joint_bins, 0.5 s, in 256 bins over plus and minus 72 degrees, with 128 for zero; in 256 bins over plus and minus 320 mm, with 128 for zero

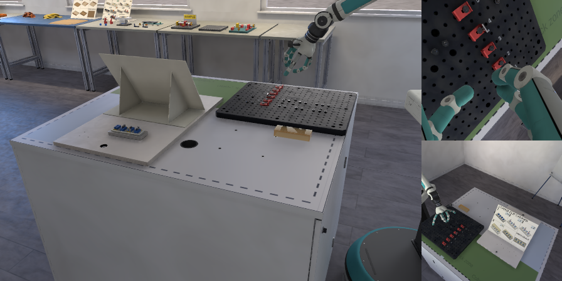R joints 28 14 109 -4 25 81, 608 -296 159, 47 -28 -84, -31 -94 15, 150, tips 0 -118 127, 13 -4 147, 8 11 147, -69 95 129, -29 -10 146. Torso joints 713. Base. Camera 778 1357 624, 11 -88 -45, -99 -10 -4

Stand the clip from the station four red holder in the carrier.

126 147 104 130 151 66 243 128 128 128 128 128 128 128 128 128 128 128 128 128 128 128 128 128 128 128
